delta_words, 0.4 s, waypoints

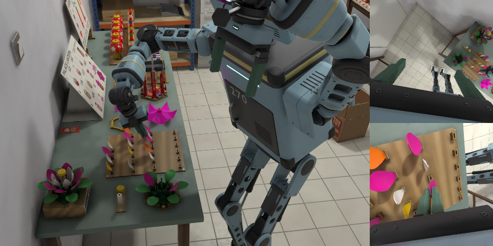R -172 1000 1300, 39 92 2, 92 -39 7, 5. L 97 396 705, -18 98 -11, -52 0 85, 110. Base. Camera 1084, 0 59 81, 100 0 0

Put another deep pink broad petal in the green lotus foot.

R right 27 up 39 near 74 cw 33 close 5 L right 0 B500500500
